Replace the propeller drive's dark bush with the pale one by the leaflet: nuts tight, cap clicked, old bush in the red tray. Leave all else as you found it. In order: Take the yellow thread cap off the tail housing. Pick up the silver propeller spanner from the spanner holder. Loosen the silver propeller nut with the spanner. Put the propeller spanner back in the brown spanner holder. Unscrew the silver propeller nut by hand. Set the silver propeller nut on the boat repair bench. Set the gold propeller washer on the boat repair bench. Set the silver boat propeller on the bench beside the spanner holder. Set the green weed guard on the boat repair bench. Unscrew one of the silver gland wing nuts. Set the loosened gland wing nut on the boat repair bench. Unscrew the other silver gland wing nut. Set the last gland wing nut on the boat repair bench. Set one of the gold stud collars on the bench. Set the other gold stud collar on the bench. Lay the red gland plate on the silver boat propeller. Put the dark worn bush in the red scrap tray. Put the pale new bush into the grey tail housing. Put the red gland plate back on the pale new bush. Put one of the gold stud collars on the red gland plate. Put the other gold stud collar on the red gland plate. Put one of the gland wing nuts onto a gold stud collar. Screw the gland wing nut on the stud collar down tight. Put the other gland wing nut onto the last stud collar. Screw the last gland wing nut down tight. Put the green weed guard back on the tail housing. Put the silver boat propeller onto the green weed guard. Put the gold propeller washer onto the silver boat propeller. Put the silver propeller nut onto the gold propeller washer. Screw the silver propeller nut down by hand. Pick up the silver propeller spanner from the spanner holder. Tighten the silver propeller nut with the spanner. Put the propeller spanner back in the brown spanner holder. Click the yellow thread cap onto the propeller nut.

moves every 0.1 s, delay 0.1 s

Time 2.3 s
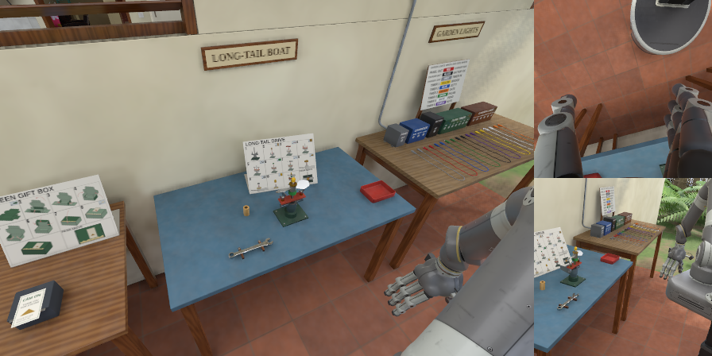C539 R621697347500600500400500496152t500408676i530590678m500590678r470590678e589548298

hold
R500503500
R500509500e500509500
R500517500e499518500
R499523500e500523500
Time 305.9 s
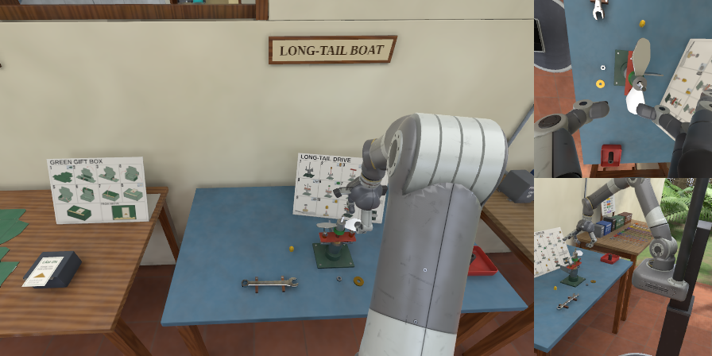C539 R577664398498600507498493600041t500467658i530624658m500531660r470623658e553544315

R526511462500532499500i500502498
R524514466499530499500
R516518477499524499500
R508524487499518499500i500503497
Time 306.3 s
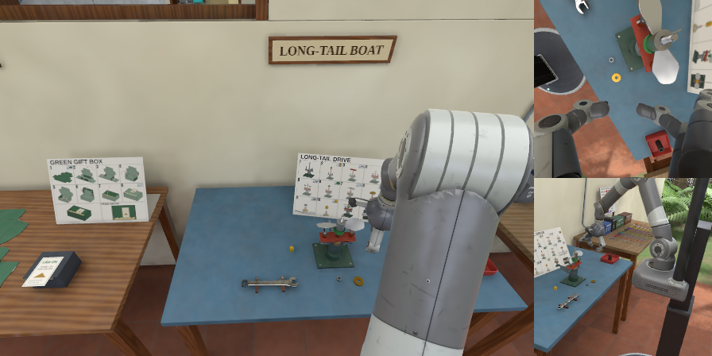C539 R588670383502600506543493590041t500467658i530622659m500531660r470624657e553540308

R503534495500518499500
R501543499500518499500
R500550500500512500500
R499552501500505500500
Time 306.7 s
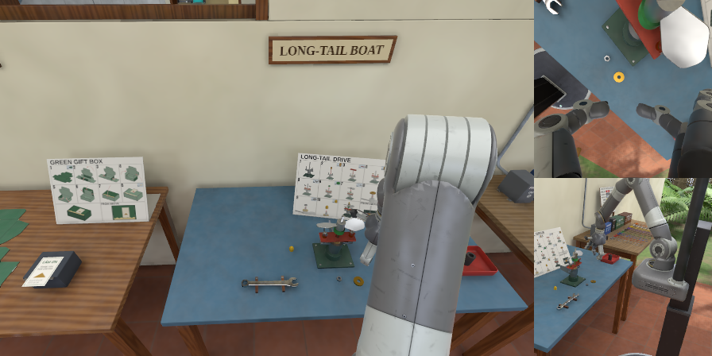C539 R590683380504600505564493577041t500467658i530622659m500531660r470624657e553544316

R499552500
R500551500
R500547500
R500540500
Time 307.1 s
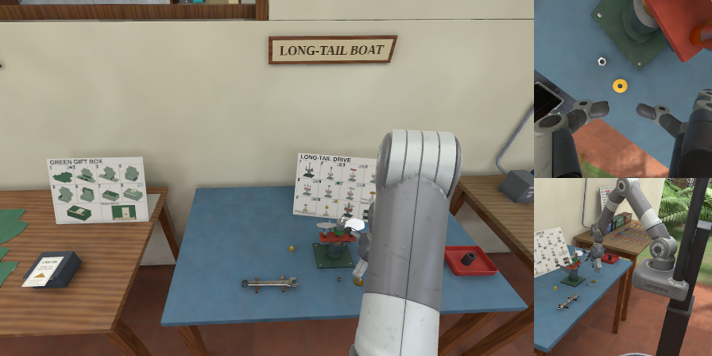C539 R590709380504600504568494573041t500467658i530622659m500531660r470624657e557556329

R499527500
R499515500
R500507500
R500503500
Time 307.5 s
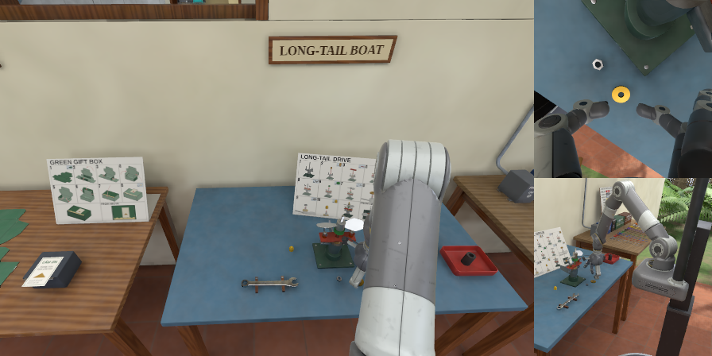C539 R589719380504600504567494574041t500467658i530622659m500531660r470624657e560564335

hold
hold
hold
R500507500
R500515500
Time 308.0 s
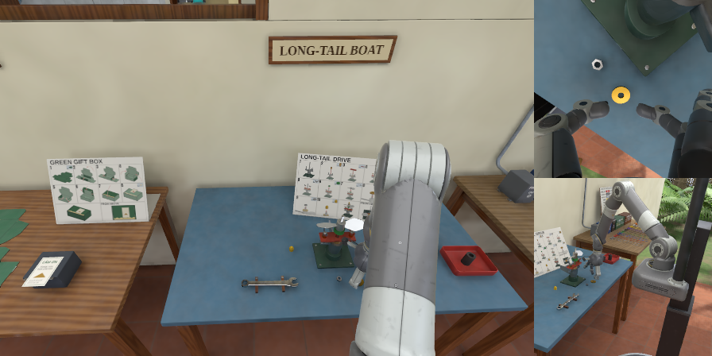C539 R589720380505600505567493574041t500467658i530622659m500531660r470624657e561565336

R499519500
R500519501
R500515500
R500509500
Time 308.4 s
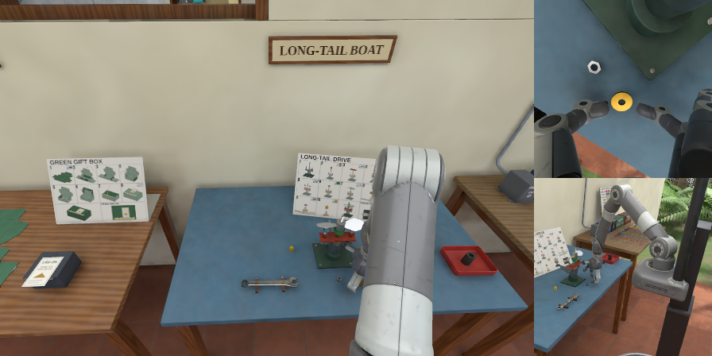C539 R589726380504600505567494574041t500467658i530622659m500531660r470624657e562570339

R500505500
hold
hold
hold
hold
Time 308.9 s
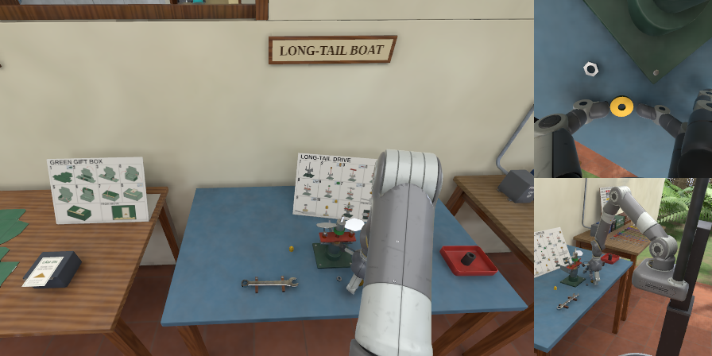C539 R589730381504600505567493574041t500467658i530622659m500531660r470624657e563572340

Rt500505500i500503497m500495500
hold
Rt500505500m500495500
Rt500504500i500503497m500495500
Rm500495500
Rt500498500m500495500
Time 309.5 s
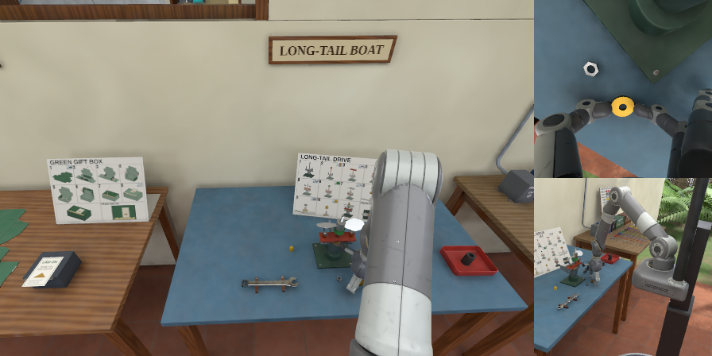C539 R589730381504600505567493574030t500472658i530621660m500525661r470624657e563572340

Rt500499499i500503497m500497498r500499501
Rt500501498i500499500m500495497r500495505
R500499500i500497503r500493506
R500496500t500505499i500495504m500494498r500493506
R500489500i500495504r500492506
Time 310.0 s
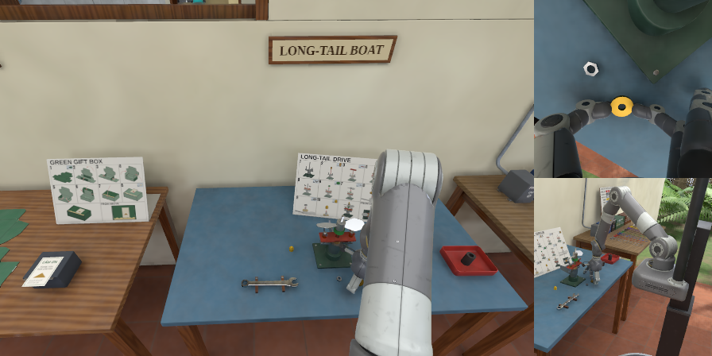C539 R589730381504600505567493574030t500471657i530618663m500524660r470623659e563572340

R500479500i500494504r500492506
R500466500i500494504r500492506
R500454500i500495503r500492505
R500448500i500494504r500492505
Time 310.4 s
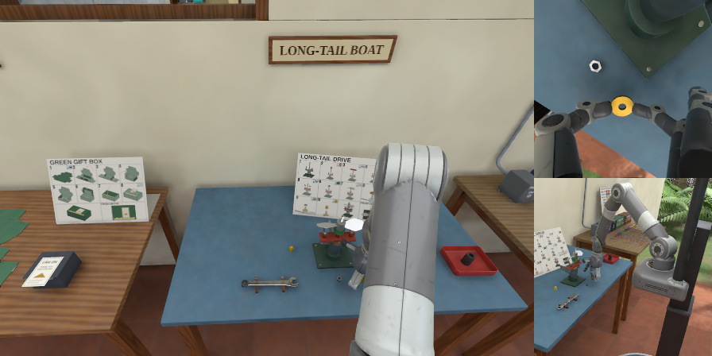C539 R589723381505600505567493574030t500471658i530612668m500524660r470613666e561565336

R500446500i500493504m500493497r500493504
R500445500499498500500r500493504
R500445500499495500500
R500447500499490500500i500496502r500495503
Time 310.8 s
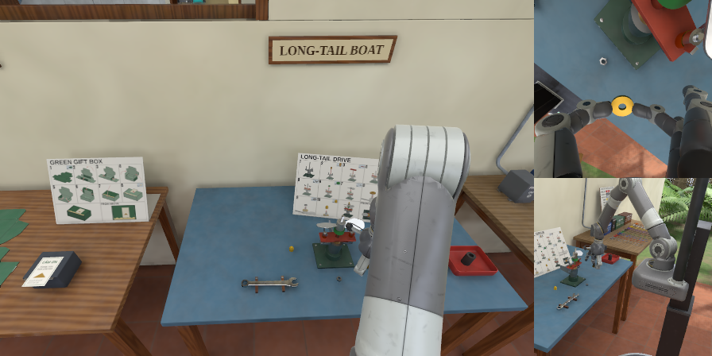C539 R589697381505600506566493574030t500471658i530603673m500524661r470603672e555551324

R501452500499486500500
R498459505499484500500i500496502r500497501
R494467511499484500500
R488475518499484500500
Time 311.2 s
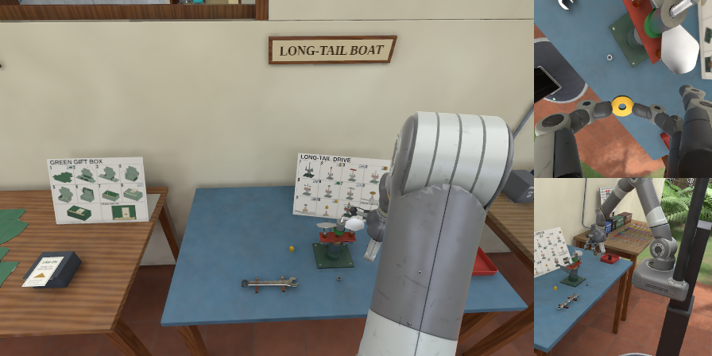C539 R589676381504600506551493586030t500471658i530600674m500524661r470598675e552541311

R484480524499483501500i500498501r500498501
R481484529500482500500
R479487531500482500500
R477489533500482500500
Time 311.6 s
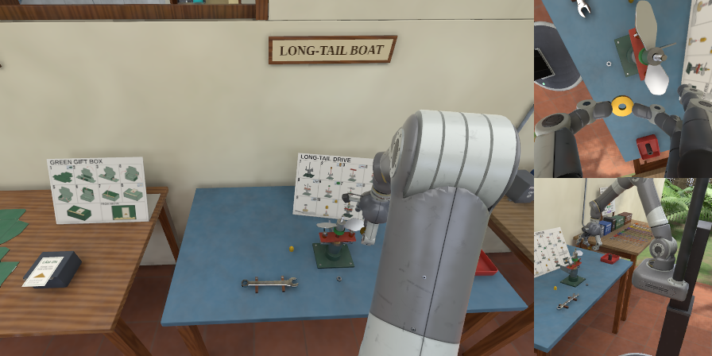C539 R582667391502600507527493596030t500471658i530598675m500524661r470596676e551541311

R477490535500482500500
R478496532500485500500
R483505526500490500500
R489510516500494501500
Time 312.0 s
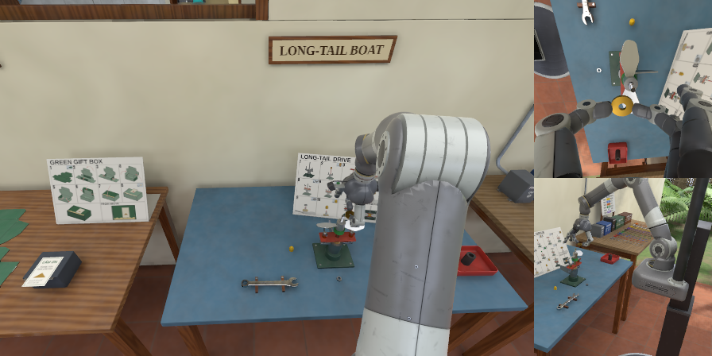C539 R573663404501600506503494600030t500471658i530597676m500524661r470595676e550545318

R496511507501497501500
R499509501501499500500
hold
R500501500
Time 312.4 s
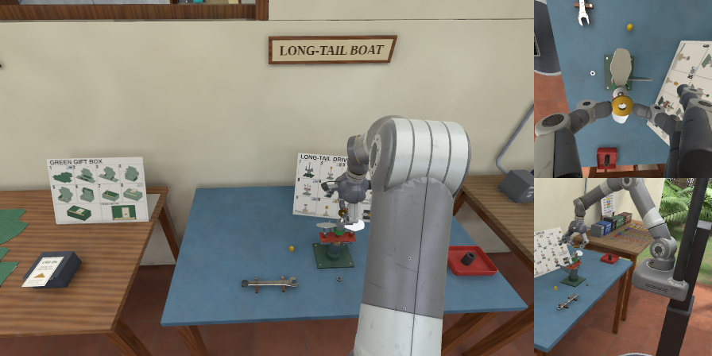C539 R569667410500600506495494600030t500471658i530597676m500524661r470595676e551549322

hold
hold
hold
R499501499
